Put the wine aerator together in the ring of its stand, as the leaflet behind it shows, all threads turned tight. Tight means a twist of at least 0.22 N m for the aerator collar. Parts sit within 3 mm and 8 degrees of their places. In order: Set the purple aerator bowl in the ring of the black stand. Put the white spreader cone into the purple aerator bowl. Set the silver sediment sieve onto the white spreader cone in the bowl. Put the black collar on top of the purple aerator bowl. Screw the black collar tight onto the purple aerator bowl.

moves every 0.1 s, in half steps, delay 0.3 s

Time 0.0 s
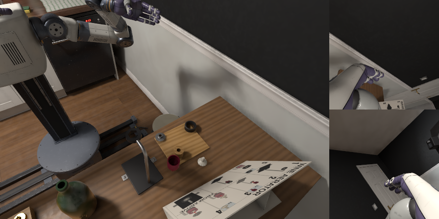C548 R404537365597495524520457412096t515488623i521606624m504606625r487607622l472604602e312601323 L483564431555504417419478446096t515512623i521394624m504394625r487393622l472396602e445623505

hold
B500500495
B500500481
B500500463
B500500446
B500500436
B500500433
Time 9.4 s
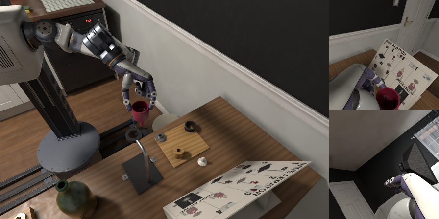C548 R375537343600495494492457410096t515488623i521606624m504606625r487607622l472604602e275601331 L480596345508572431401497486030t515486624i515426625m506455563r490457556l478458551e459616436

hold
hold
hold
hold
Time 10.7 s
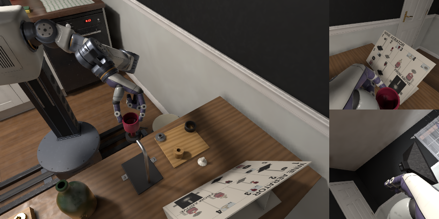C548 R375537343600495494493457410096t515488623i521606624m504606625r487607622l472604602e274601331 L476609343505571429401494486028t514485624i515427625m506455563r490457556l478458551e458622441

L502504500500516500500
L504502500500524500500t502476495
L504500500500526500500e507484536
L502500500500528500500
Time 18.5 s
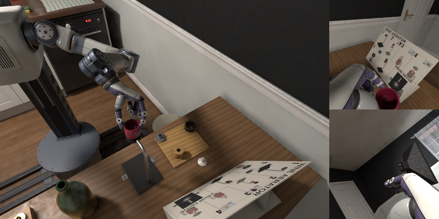C548 R375537343600495494493457410096t515488623i521606624m504606625r487607622l472604602e275601331 L476614343506570429401495486029t512485624i515427625m506455563r490457556l478458551e458623444

L500500502
L500502502
L498504500
L500504500
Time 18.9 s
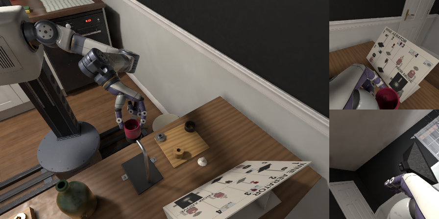C548 R375537343600495494493457410096t515488623i521606624m504606625r487607622l472604602e275601331 L476614343506570429401495486029t513485624i515427625m506455563r490457556l478458551e458623444

L500506500
Lt504477496
hold
hold
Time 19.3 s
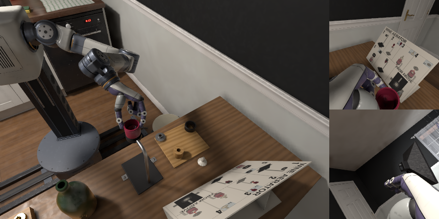C548 R375537343600495494493457410096t515488623i521606624m504606625r487607622l472604602e275601331 L476614344506570429401495486029t513485624i515427625m506455563r490457556l478458551e458623445

Lt501488499i501512498
L500502500t499500500i500501500
Lt500502500i500498500
Lt500504500i500496500
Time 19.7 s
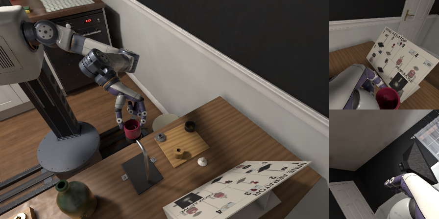C548 R375537343600495494493457410096t515488623i521606624m504606625r487607622l472604602e275601331 L476614344506570429401495486029t514485624i515427625m506455563r490457556l478458551e458623445

Lt501506500i500491500m500501503r500501502l500501501
Lm500501507r500503503l500502505
Lt501500500i500495500m500501508r500502506l500501504
L498496502i500499500m500500506r500501504l501502504
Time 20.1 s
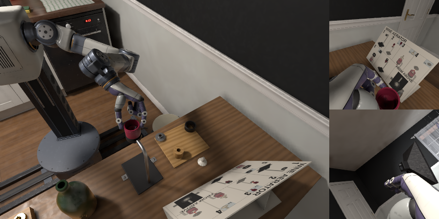C548 R375537343600495494493457410096t515488623i521606624m504606625r487607622l472604602e275601331 L476614344506570429401495486034t513489625i515423626m506455563r490457556l478458551e458623445

L499482510t501497500m500500505l501501504e505486508
L504464524t501496500i500503500m500500504r500500505l501501505
L520450542500498498500t500494500i500506500m500500502r500500504l500500503
L537452557498496498500t500498500i500502500m500500501r500500503
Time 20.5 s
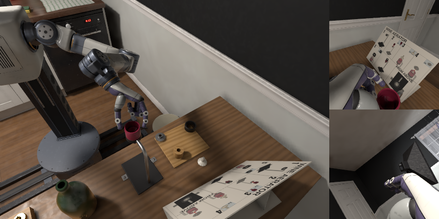C548 R375537343600495494493457410096t515488623i521606624m504606625r487607622l472604602e275601331 L476614344506570429401495486038t514490625i515417626m506457571r490460561l479461556e458622445

L561484557498496498500t500491499i500508499m500500499l500500499
L580524545498494498500t500501500i500498500m500499500r500500501l501500500
L587554531498494498500m500500501
L586570521498492496500m500500501l500500501
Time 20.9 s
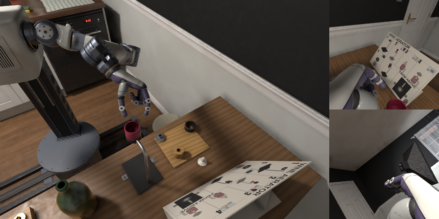C548 R375537343600495494493457410096t515488623i521606624m504606625r487607622l472604602e274601331 L484605355509569428401496483030t515485624i515422626m506457574r490460565l479461559e460615455

L582578515498490496500
L577580511496490496500e483544512
L573584508496490496500e485540507
L573588504496490496500e486538499
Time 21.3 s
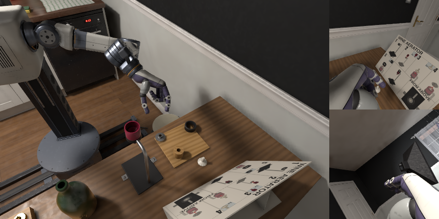C548 R375537343600495494493457410096t515488623i521606624m504606625r487607622l472604602e274601331 L499616359513568428402497479033t515486625i515420626m506457575r490460566l479461560e457621463

L572588500498490496500
L570588498498492496500
L568590496496492496500
L566592494496492496500
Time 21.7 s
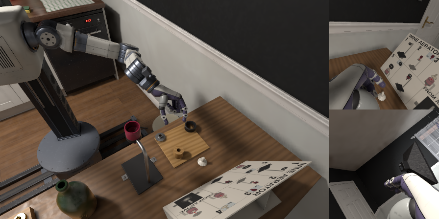C548 R375537344600495494493457410096t515488623i521606624m504606625r487607622l472604602e275601331 L515633361519566427404498473034t515487625i515419626m506457575r490460566l479461560e455629463

L559590489498492496500e486534457
L553586483498492496500e488528451
L536568481e488524453
L520550480
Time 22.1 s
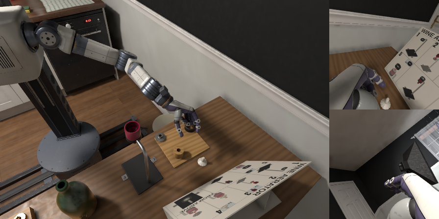C548 R375537344600495494492457410096t515488623i521606624m504606625r487607622l472604602e275601331 L530652360524564427405499468034t515487625i515419626m506457575r490460566l479461560e452636457

L509524485
hold
hold
hold
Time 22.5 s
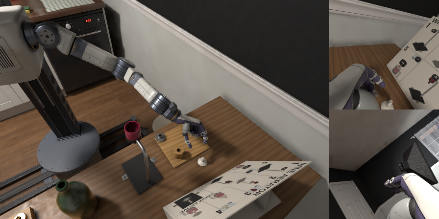C548 R375537343600495494493457410096t515488623i521606624m504606625r487607622l472604602e275601331 L537665357527563427406500466034t515487625i515419626m506457575r490460566l479461560e450640449

hold
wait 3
L508510495500498500500t500487500i500512500
L517524492
L523534488t500488500i500512500
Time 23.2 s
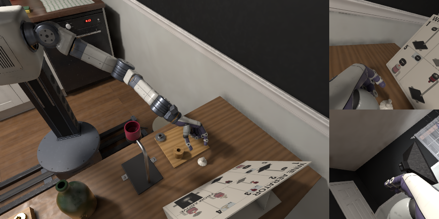C548 R375537343600495494493457410096t515488623i521606624m504606625r487607622l472604602e275601331 L537665357527563427406500465034t515487625i515419626m506457575r490460566l479461560e450640449

L525538486t500495499i500506499m500500499r500500499l500500499
L519536484t500498500r499500500l501500500
L513534485t500497499i500505499
L509528485t500501500i500499500
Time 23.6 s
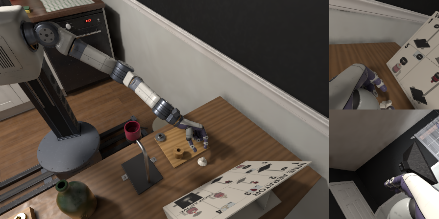C548 R375537343600495494492457410096t515488623i521606624m504606625r487607622l472604602e275601331 L541671354527563427406500465013t515473625i515433626m506457574r490460566l479461560e449641442

L507524485t500497499i500504499r500500499l500500499
L503514492t500497500i500503500m500500501r501500500l500500499
L502506498l500499500
Lt500497501i500502501l500500501
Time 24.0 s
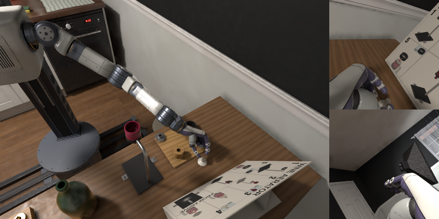C548 R375537343600495494492457410096t515488623i521606624m504606625r487607622l472604602e275601331 L543677351527563427406500465011t515472624i515435625m506457574r489460566l479461560e447641435

Lt500497501i500503501
Lt500496500i500504500
Lt500495500i501506500
Lt500494500i501506500
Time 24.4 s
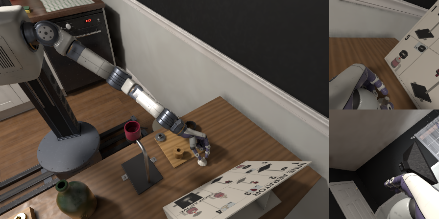C548 R375537344600495494493457410096t515488623i521606624m504606625r487607622l472604602e275601331 L544678351528563427406500465006t515468624i516439625m506457574r490460566l479461560e447641434

Li501505500
Lt500495500i501506500
Lt500496498i501505498m500500499l500500499
L500498498t500494497i501507497m500500497r500500497l500500497
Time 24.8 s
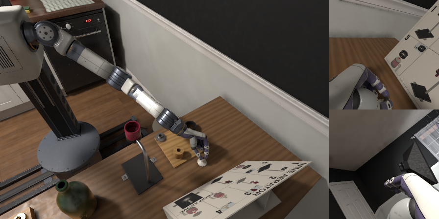C548 R375537343600495494493457410096t515488623i521606624m504606625r487607622l472604602e275601331 L544678351528563427406500465000t515463625i516444626m506457574r491460566l479461560e447641434

L498484498l501500497
L494462499t500493499i500503499m500500497r500500497
L486434499t500492499i500503499m500500497r499500498l500499498
L476414498500502498500m500500497r499499498l500499498e518482541
